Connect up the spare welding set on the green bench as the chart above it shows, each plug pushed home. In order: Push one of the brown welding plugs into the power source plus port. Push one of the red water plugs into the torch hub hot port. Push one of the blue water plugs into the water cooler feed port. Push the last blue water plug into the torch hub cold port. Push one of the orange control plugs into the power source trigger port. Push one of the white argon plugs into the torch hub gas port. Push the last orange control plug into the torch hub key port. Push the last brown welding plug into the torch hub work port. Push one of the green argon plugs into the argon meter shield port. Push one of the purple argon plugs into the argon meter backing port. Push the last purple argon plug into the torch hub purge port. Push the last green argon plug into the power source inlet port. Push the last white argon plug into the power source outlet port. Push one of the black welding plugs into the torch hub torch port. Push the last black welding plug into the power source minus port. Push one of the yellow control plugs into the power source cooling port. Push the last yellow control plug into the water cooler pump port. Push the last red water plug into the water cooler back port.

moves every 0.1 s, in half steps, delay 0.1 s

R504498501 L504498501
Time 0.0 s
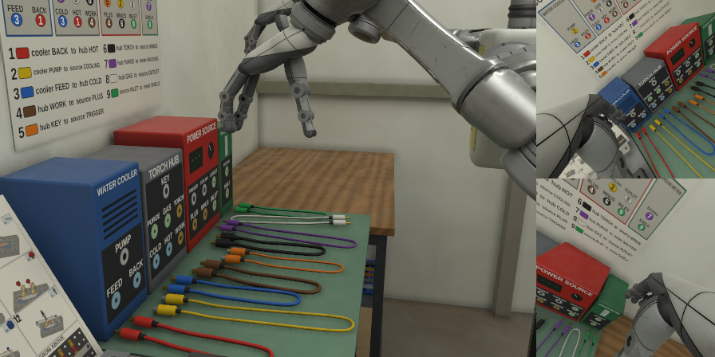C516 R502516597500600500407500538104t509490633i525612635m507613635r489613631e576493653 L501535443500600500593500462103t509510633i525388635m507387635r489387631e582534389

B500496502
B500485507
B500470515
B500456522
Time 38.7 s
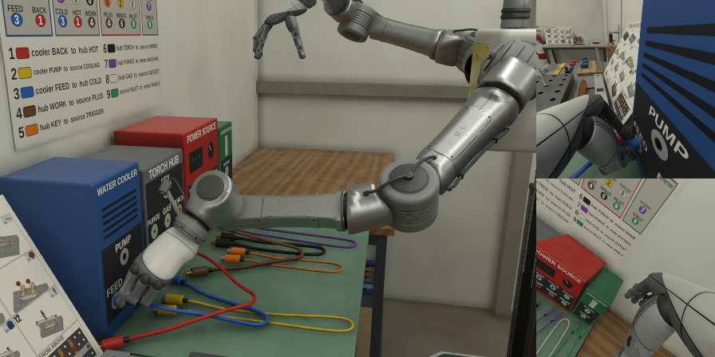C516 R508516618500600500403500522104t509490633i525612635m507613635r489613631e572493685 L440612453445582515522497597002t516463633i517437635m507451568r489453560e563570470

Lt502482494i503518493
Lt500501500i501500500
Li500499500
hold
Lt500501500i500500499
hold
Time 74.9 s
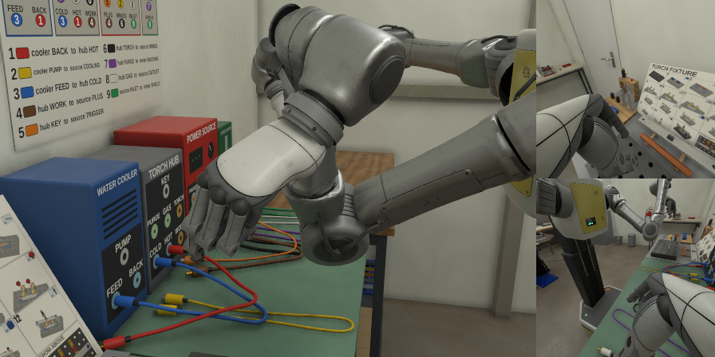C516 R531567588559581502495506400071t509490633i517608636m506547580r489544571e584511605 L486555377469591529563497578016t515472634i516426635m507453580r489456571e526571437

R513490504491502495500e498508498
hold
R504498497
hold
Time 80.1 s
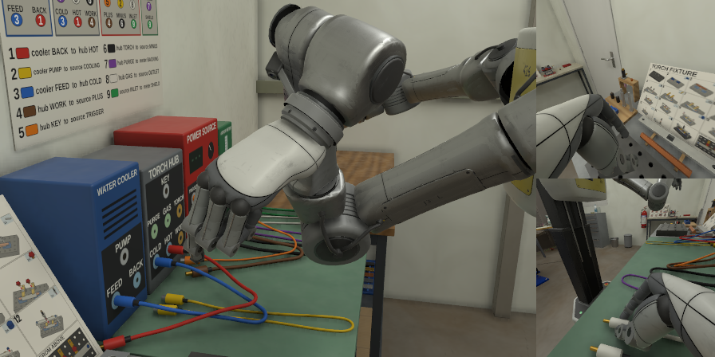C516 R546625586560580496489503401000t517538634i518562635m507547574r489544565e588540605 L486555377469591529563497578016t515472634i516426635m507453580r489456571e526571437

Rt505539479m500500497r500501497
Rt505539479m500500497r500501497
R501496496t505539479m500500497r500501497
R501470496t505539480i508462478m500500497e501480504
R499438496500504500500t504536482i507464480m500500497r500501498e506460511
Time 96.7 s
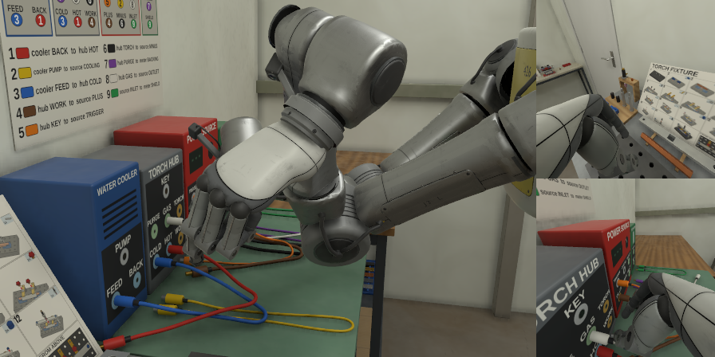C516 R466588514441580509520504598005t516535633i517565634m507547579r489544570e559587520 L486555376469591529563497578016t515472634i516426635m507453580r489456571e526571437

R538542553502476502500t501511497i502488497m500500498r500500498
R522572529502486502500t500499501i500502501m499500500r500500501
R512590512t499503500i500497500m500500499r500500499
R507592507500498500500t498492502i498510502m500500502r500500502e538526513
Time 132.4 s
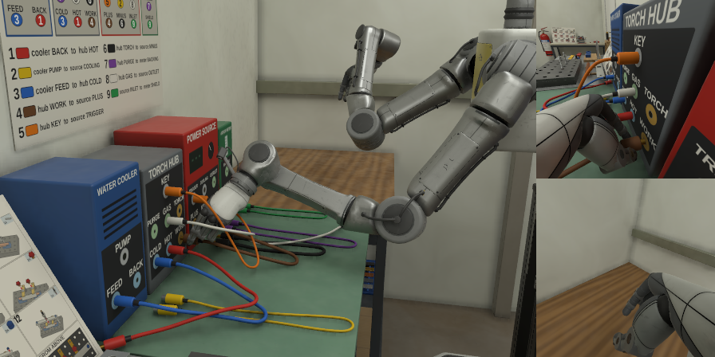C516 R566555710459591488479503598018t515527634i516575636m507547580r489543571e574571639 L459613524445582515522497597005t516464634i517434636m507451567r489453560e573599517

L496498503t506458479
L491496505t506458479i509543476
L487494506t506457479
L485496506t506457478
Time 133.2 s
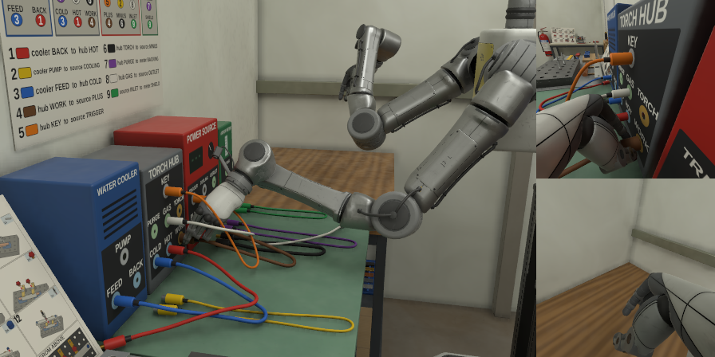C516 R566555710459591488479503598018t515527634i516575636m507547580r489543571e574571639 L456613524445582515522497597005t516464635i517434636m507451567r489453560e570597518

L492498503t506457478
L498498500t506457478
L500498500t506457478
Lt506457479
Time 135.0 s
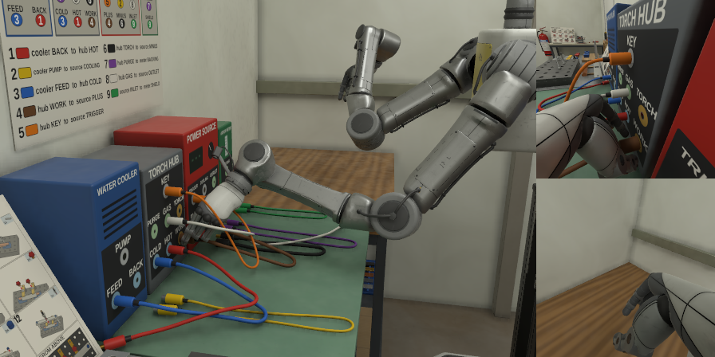C516 R566555710459591488479503598018t515527634i516575636m507547580r489543571e574571639 L456613525445582515522497597019t515474634i516424635m507453574r489455566e571597518

Lt500499500m500500506r500501505
L516476498t501495500i500504500
L535444493i500506500e503504490
L546414493i500506500e499500490
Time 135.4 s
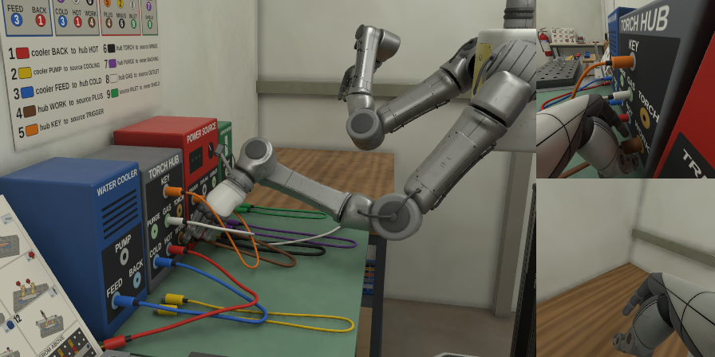C516 R565555710459591488479503598018t515527634i516575636m507547580r489543571e574571639 L460606524445582515522497597012t515470634i516428636m507453580r489456571e572598517

L544400500t500497501i500505500e490492499
L542408526t500497500i501505499e484488518
L543434560500498500500t501486496i502515495m500500498r500500498e487492538
L543462587t500499500i500501500m500500501r500500501e496496555
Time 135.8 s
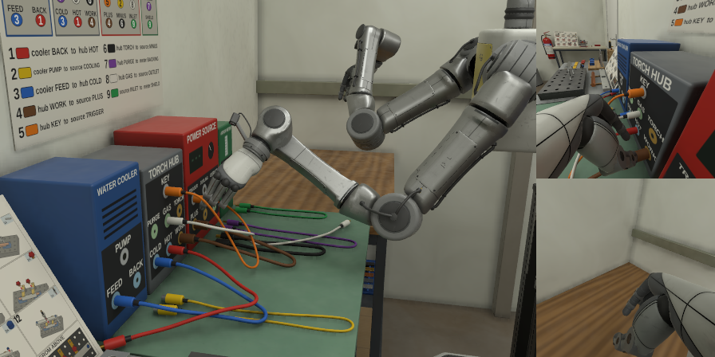C516 R566555710459591489479503598018t515527634i516575636m507547580r489543571e574572639 L468591529444582515522497597003t516465634i517436634m507453579r489456571e570597520

L539482603i499496501e503498564
L538492610500500500500e508498568
L538498610500500502500e510498567
L538498608e510496567
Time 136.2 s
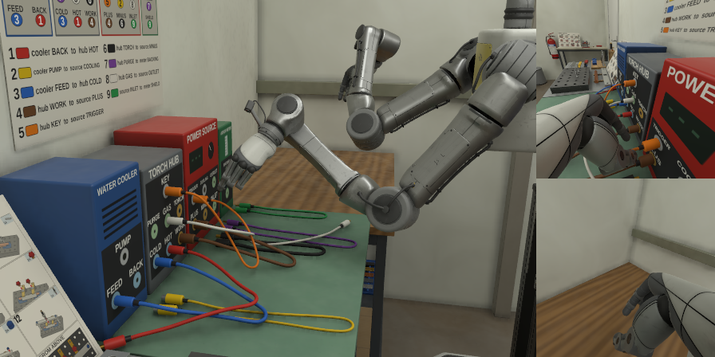C516 R566555710459591488479503598018t515527634i516575636m507547580r489543571e574571639 L477589554443581514521498598007t516466634i517433635m507453581r489456572e572597533

L538498608e510492567
L538496608e507488562
L540498607502500502500e494482541
L538498606e479476525
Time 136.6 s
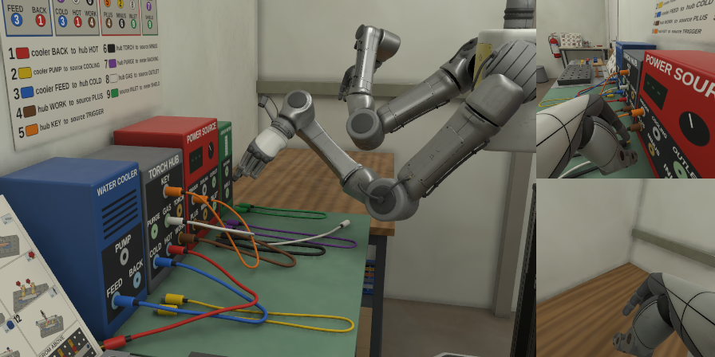C516 R566555710459591488479503598018t515527634i516575636m507547580r489543571e574571639 L483588574443581515521498598007t516467634i517433635m507453581r489456572e573595545

L537498604e478472531
L537500604
L538504606502500500500
L534526594e514484555
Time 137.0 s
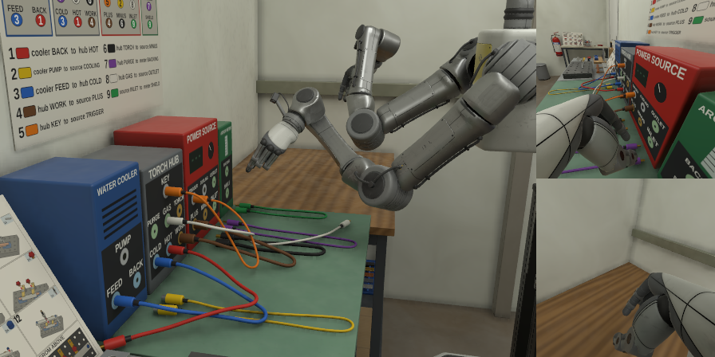C516 R565555710459591488479503598018t515527634i516575636m507547580r489543571e574572639 L491589596442580514521497598007t516467634i516433635m507453581r489456572e573590556

L529556575e503492520
L519586546502502500500e492500487
L509602521e487506469
L505582503e490506471
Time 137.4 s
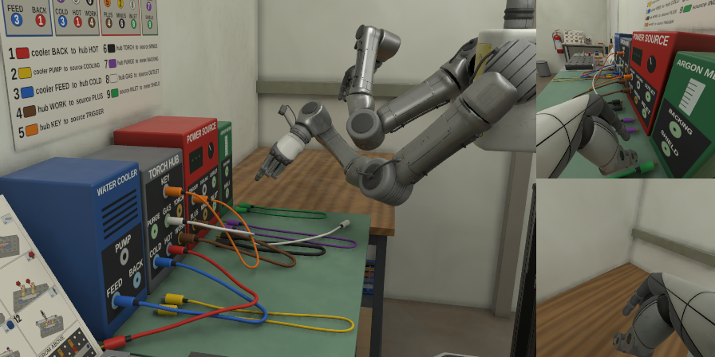C516 R566555710459591488479503598018t515527634i516575636m507547580r489543571e574571639 L495605609441580514521498598007t516467634i517433635m507453581r489456572e572590556

L501540496e493502483
hold
hold
hold
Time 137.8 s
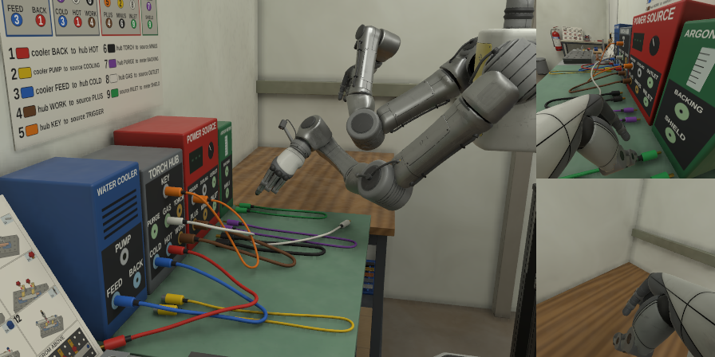C516 R566555711459591488479503598018t515527634i516575636m507547580r489543571e574571639 L495610609442580515521497598007t516467634i516433635m507453581r489456572e572590554

L502500498
L496504499
L468524505500502500500e469476498
L443542510e454460501
L441552509500502500500e461462508
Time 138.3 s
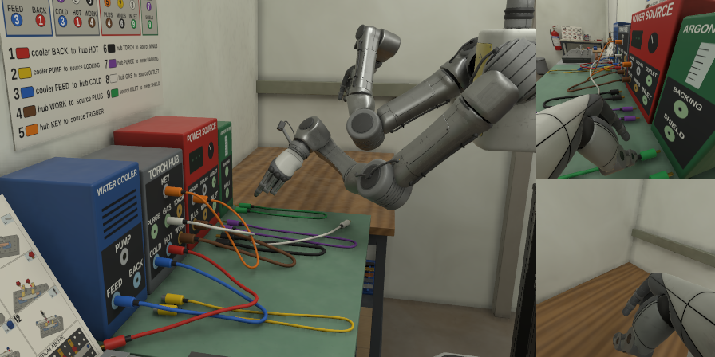C516 R566555710459591488479503598018t515527634i516575636m507547580r489543571e574571639 L491613610442580515522497598007t516467634i516433635m507453581r489456572e567586554

L456552506e475472512
L478542503e487484508
L492528499e492490503
hold
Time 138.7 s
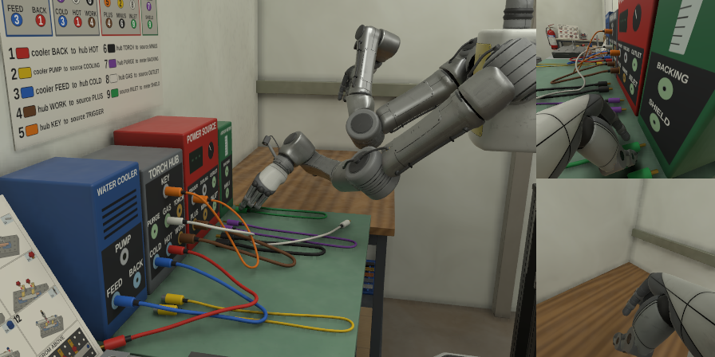C516 R565556711459591488479503598018t515527634i516575636m507547580r489543571e574572639 L482624611442580515522498598007t516467634i516433635m507453581r489456572e564583555

L499502496
hold
Lt500497500i500501500
Lt501494500i500504500
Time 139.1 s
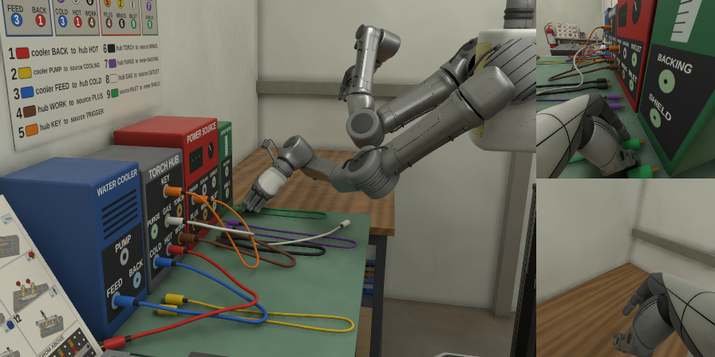C516 R566555710459591488479503598018t515527634i516575636m507547580r489543571e574571639 L482625611442580516522497597007t516467634i516433635m507453581r489456572e564583555

Lt501494500
Lt501494500i501504500
Lt501491497i502509497m500500499r500500499
Lt502476490i504524490m500500497r500500497
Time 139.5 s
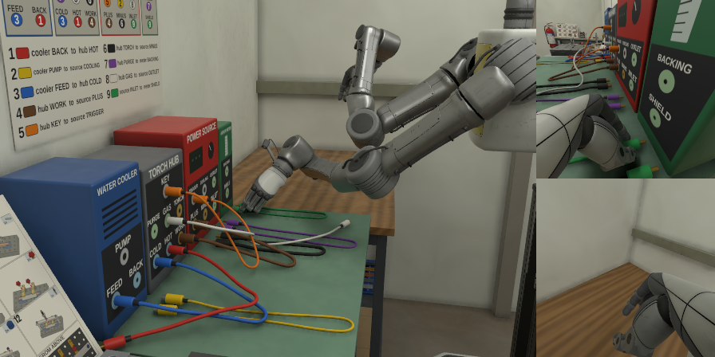C516 R566555710459591488479503598018t515527634i516575636m507547580r489543571e574571639 L482625611442580516522497597002t516462635i517434636m507453581r489456572e564583555

Lt505463480i507536480m500500496
Lt505461479i508537479r500500497
Lt505461480i508538479m500500497r500500497
Lt505462480m500500497r500500497
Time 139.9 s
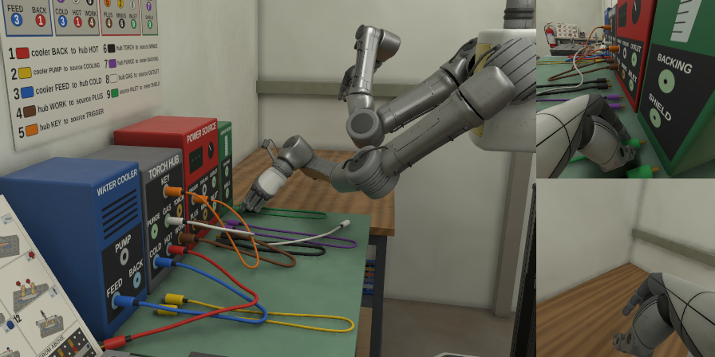C516 R566555710459591488479503598018t515527634i516575636m507547580r489543571e574571639 L482625611442580516522497597000t517460634i517436635m507453576r489456568e564583555

Lt505462480m500500497r500500497
Lt505462480m500500497r500499497
Lt505462480m500500497r500499497
Lt505462480m500500497r500499497
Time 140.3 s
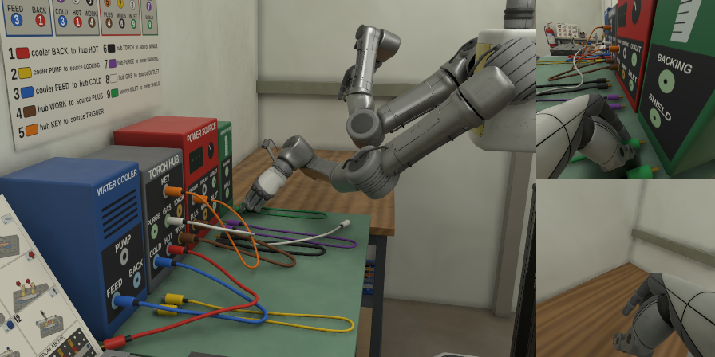C516 R566555710459591488479503598018t515527634i516575636m507547580r489543571e574571639 L482625611442580516522497597000t517460634i517436635m507453573r489456564e564583555

Lt505462480m500500497r500499497
Lt505462480m500500497
L501498496t505462480m500499497r500499498
Lt505462480
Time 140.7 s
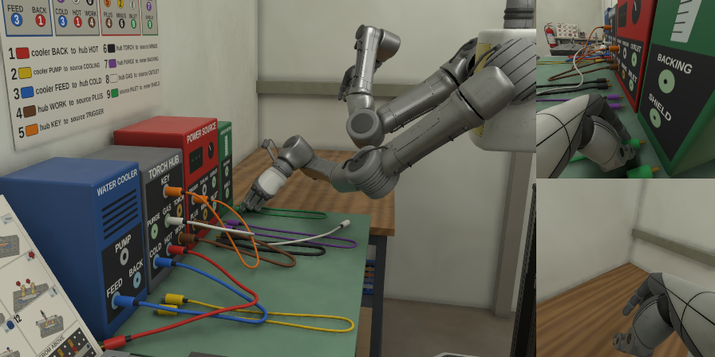C516 R566555710459591488479503598018t515527634i516575636m507547580r489543571e574571639 L482625611442580516522497597000t517460634i517436635m507452569r489454561e564583555

Lt505462480
Lt505462480
Lt505462480i508538478
L507484495t505462480
L515462494t505462480
L521444491500500498500t505462480
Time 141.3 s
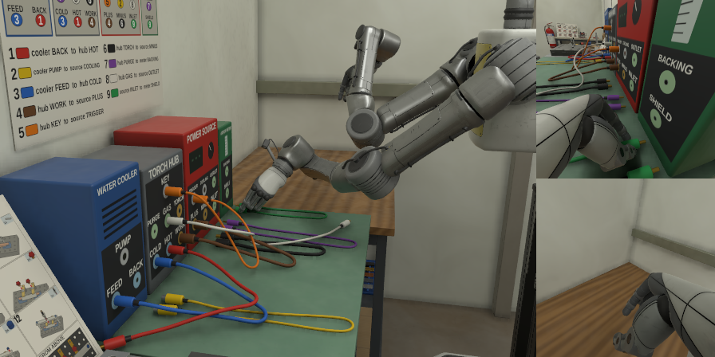C516 R566556711459591488479503598018t515527634i516575636m507547580r489543571e574571639 L483623611442580516522497597000t517460634i517436635m507452568r489454560e563583553

L523434489499500496500t505462480
L509446491499500496500t505462480
L486470498497500496500t505462480e481474509
L478490501t504462480
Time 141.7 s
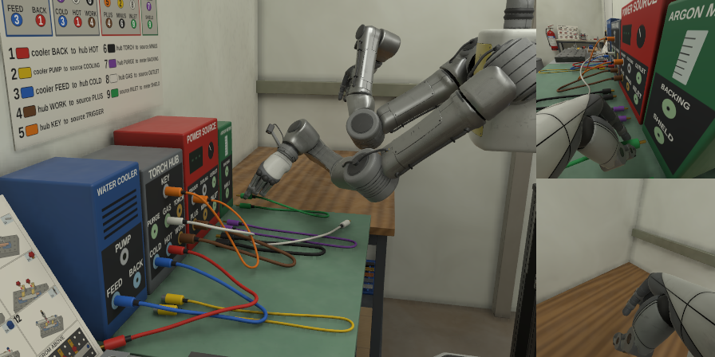C516 R566555710459591488479503598018t515527634i516575636m507547580r489543571e574571639 L485612609444582515523497597000t517460634i517436635m507452568r489454560e561581552

L486496500t504462480
Lt504462480
L504496497502500500500t504462480
Lt504462480
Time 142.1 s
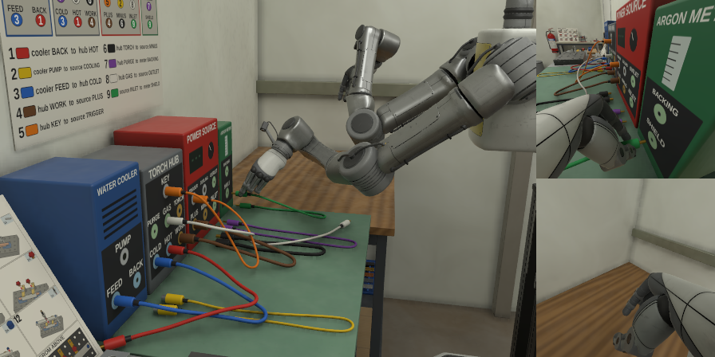C516 R566556710459591488479503598018t515527634i516575636m507547580r489543571e574571639 L483612610445582515522498597000t517460634i517436635m507452568r489454560e560580553

Lt504462480
Lt504462480
L496498501t504462480
L486498502t504462480
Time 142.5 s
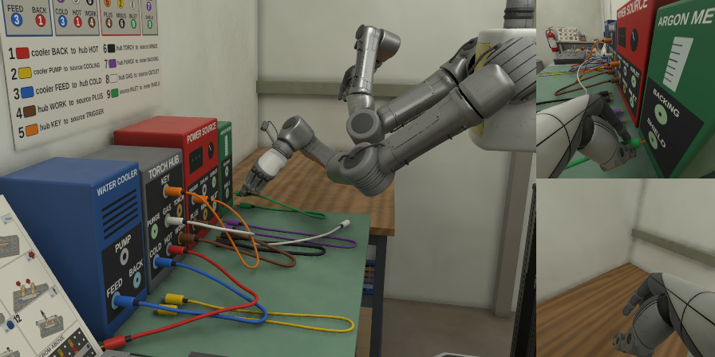C516 R566555710459591488479503598018t515527634i516575636m507547580r489543571e574571639 L483612609445582515522497597000t517460634i517436635m507452568r489454560e560580553

L484498502t504462480
L486498502t504462480
L490496501t504462480
L492496499t504462480
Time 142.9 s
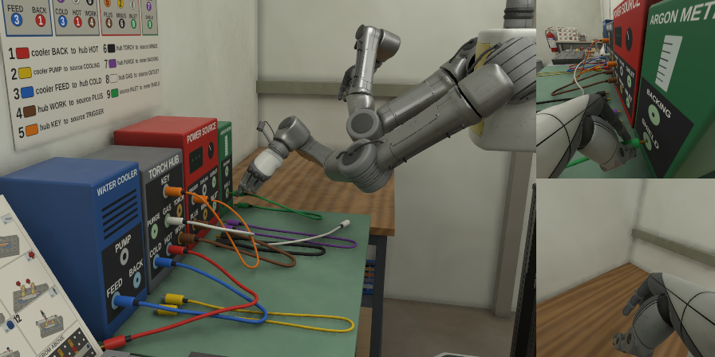C516 R566555710459591488479503598018t515527634i516575636m507547580r489543571e574571639 L479612610445582515522497597000t517460634i517436635m507452568r489454560e559578555

L496498499t504462480
Lt504462480
Lt504462480
Lt504462480
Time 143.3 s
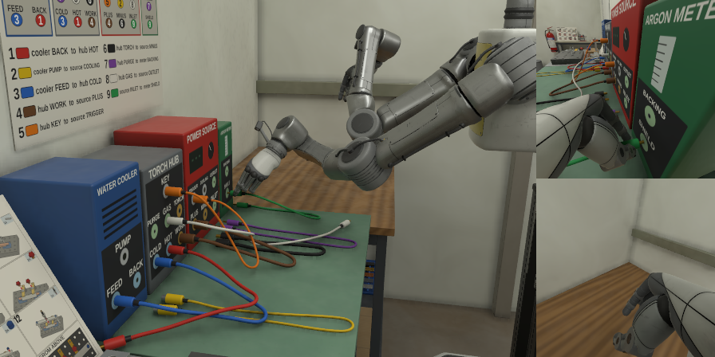C516 R566555710459591488479503598018t515527634i516575636m507547580r489543571e574571639 L479612611445582515522497597000t517460634i517436635m507452568r489454560e559577555

Lt504462480
L496498501t504462480
L492498501t504464482i508537480
L490498501t501482493i503519493
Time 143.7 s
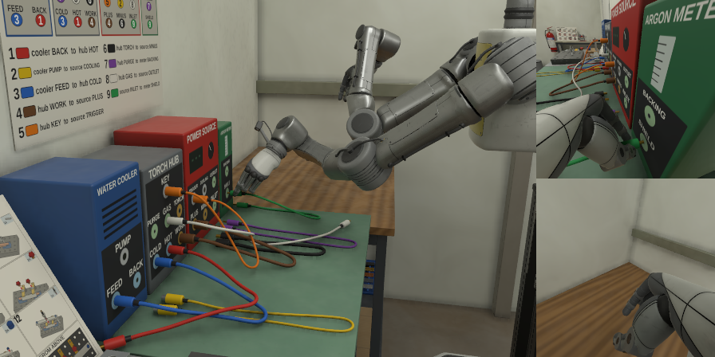C516 R566555710459591488479503598018t515527634i516575636m507547580r489543571e574571639 L478612611445582515522497597000t517460634i517436635m507452568r489454560e559577556

L494498501500500500500t500501500i501500500
Li500499500
hold
Lt500500499i500500499
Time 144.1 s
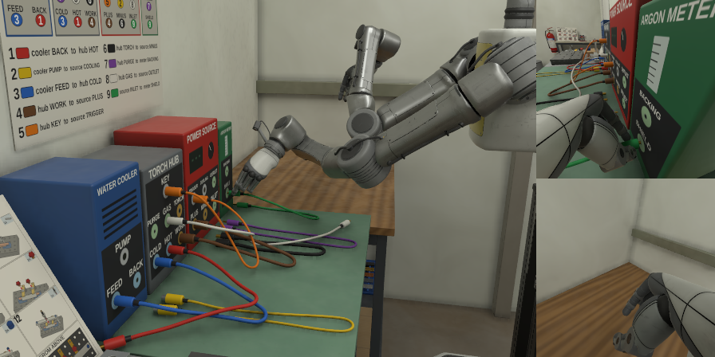C516 R566555710459591488479503598018t515527634i516575636m507547580r489543571e574571639 L477612611445582515522497597002t517462634i517434635m507452568r489454560e558576557

Lt500501500i500499500
Lt500503500i500497500
hold
L502500498t500503500m500500502r500501502
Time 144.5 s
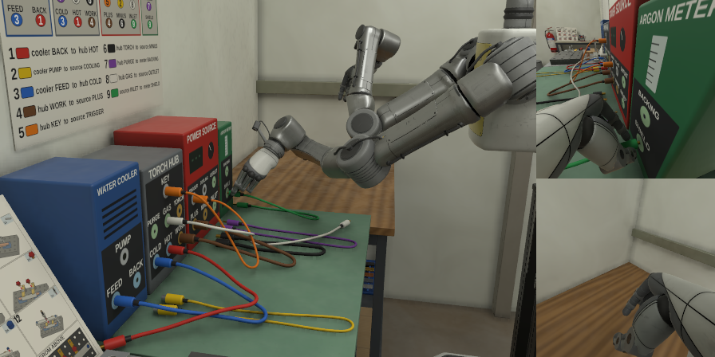C516 R566555710459591488479503598018t515527634i516575636m507547580r489543571e574571639 L477612611445582515522497597006t516464634i517431635m507452568r489454560e558576556

L502502498t500501500i499499500m499501508r500502508
L504502497t501497500i500503500m499501512r500503511
Li500504500
Li500505500m500500505
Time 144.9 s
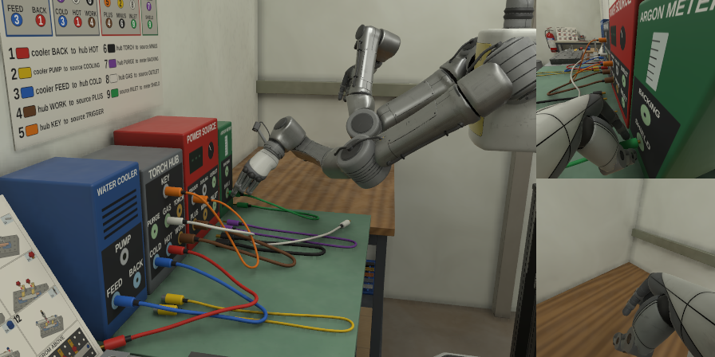C516 R566555710459591488479503598018t515527634i516575636m507547580r489543571e574571639 L477613611445582515522497597004t516463634i517432635m507453579r489457570e559576556

L502498498t500497500i500502500
Lt500493498i501509497
Lt502481493i504520492m500500497r500499497
Lt503472488i505528487r500500497
Lt503472487i505528487m500500496r500500497
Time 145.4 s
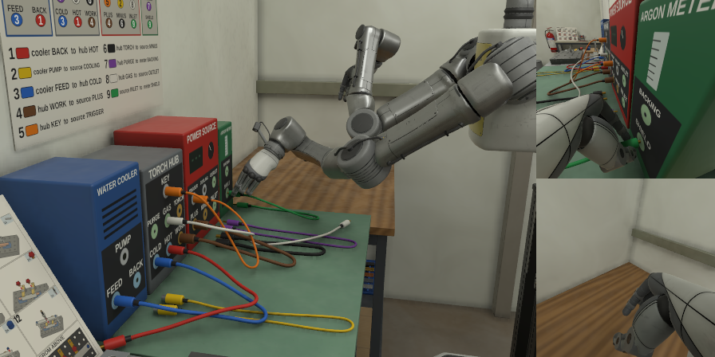C516 R566555710459591488479503598018t515527634i516575636m507547580r489543571e574571639 L477613611445582515522497597001t517461634i518435635m507453579r489456569e559576556

L498498498t503472487i504529486m500500497r500500497
L492498501t504469485i505532484m500500497r500500497
L486498502t504467483i506534482m500500497r500500497
L480498503t504464481i507537480m500500497r500499497
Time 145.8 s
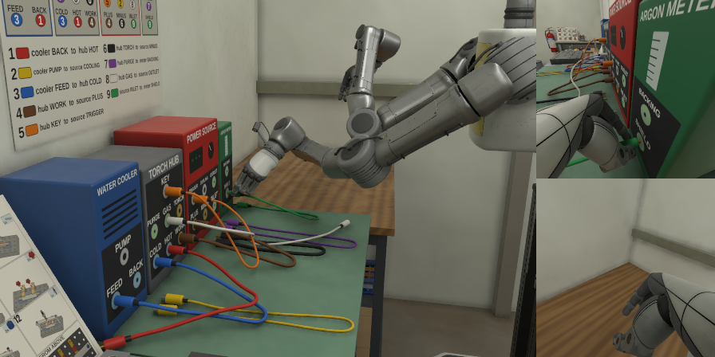C516 R566555710459591488479503598018t515527634i516575636m507547580r489543571e574571639 L477612611445582515522497597000t517460633i517435635m507453575r489457566e559575558

L480498501t505464481m500500497r500499497
Lt504465481m500500497r500499497
L494500499t505465481m500500497
L501500496t505465481m500500497r500499498
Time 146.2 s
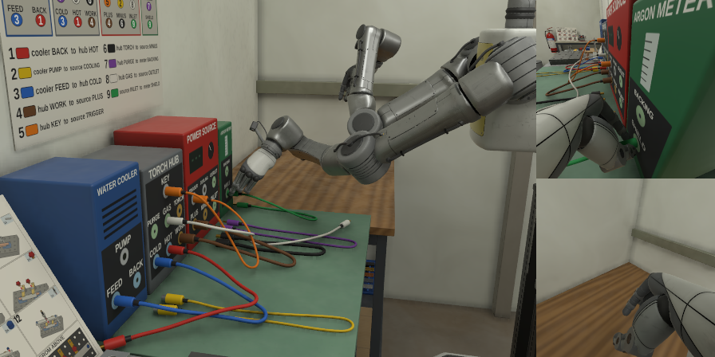C516 R566555710459591488479503598018t515527634i516575636m507547580r489543571e574571639 L475612612445582515522497597000t517459633i517435635m507453570r489455562e558574558

L503500495t504465481m500499498
Lt505465481m500499498r500498499
Lt504465481
Lt504465481
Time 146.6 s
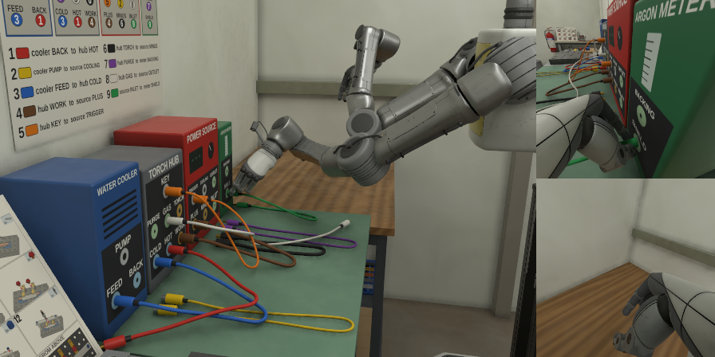C516 R565556711459591488479503598018t515527634i516575636m507547580r489543571e574571639 L475612612445582515522497597000t517459633i517435635m507452568r489454560e558575558

Lt504466483i507536481
Lt502483493i503518493
Lt500500499i500500501
Lt500501500i500499500
hold
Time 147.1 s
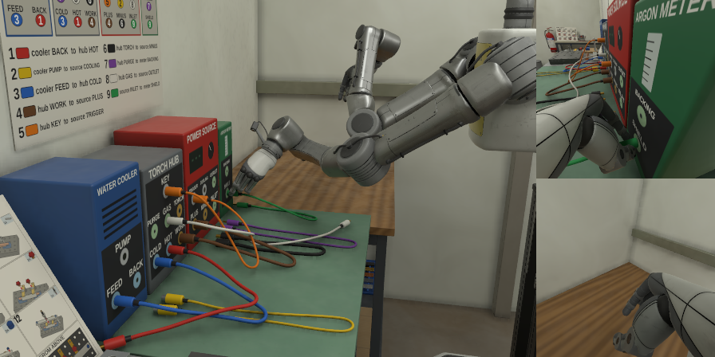C516 R566555710459591488479503598018t515527634i516575636m507547580r489543571e574571639 L475612612445582515522497597002t517461633i517433636m507452568r489453560e558575558

Lt500499500i500500499
Lt500500499i500499500
Lt499505500i500495500m500500502r500501501
Lt498509500i499493500m500501505r500502505
Lt498509501r500503507
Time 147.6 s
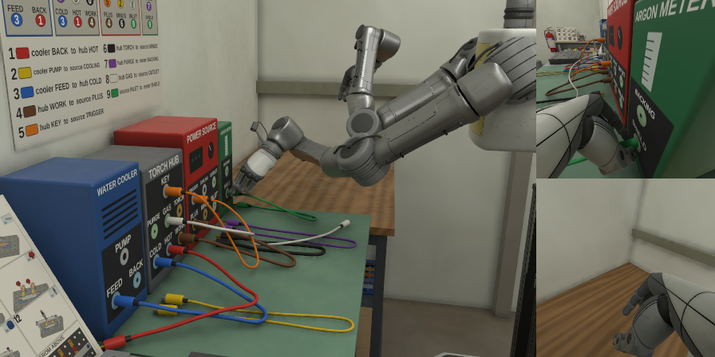C516 R566555710459591488479503598018t515527634i516575636m507547580r489543571e574571639 L475613612445582515522497597007t516464633i517430635m507452569r489454561e558575558

Lt499503501i499499500m500501508r500502509
L515480492t500497501i500504500m500500509r500501507
L536454483r500500504e493512469
L548452457500504502500i500504500e493528438
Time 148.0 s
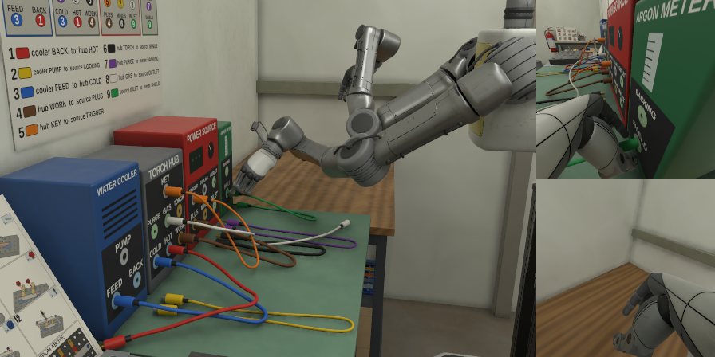C516 R566556711459591488479503598018t515527634i516575636m507547580r489543571e574571639 L477610611445582515522497597011t515469634i516428635m507453579r489457571e558577554

L548470428500508502500t500496499i500503499m499500500
L539488405500512502500t501488497i502511497m500500497r500500497
L528498397500514502500t500500499i500499500m499500500r500501500
L522514400500514502500t500496499i500503500m500500499r500500499e536552402
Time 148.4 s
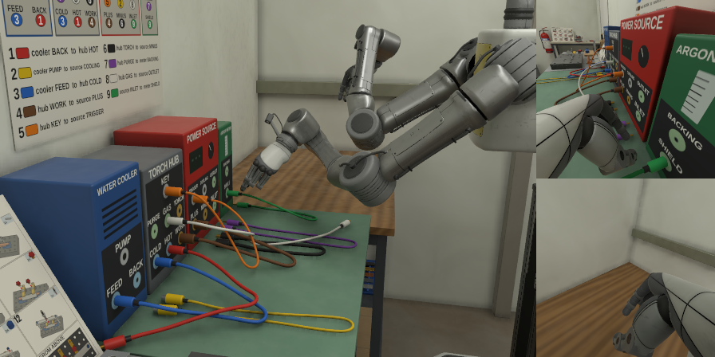C516 R566555710459591488479503598018t515527634i516575636m507547580r489543571e574571639 L487604593445581521530497595000t517460633i518436634m507453579r489457570e560587533

L521534406500512502500t499507502i499495502m500500502r500500502e559562419
L519534433500508502500t499500500i500501500r500499501e551548444
L511518466t499504501i499498501r500500501
hold
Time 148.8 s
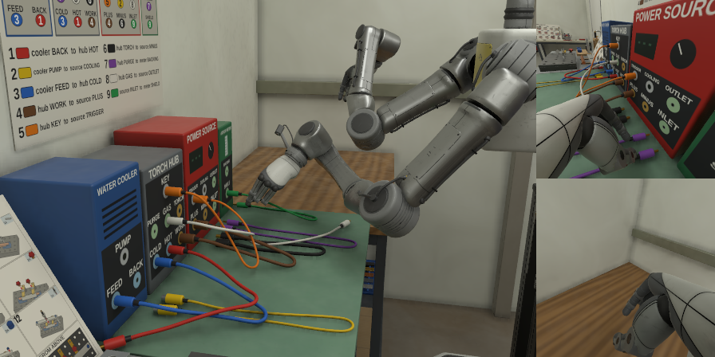C516 R566555710459591488479503598018t515527634i516575636m507547580r489543571e574571639 L490610580446580525537496593004t516464634i517433635m507453580r489456571e569596520

hold
hold
Lt500501500
L496502501
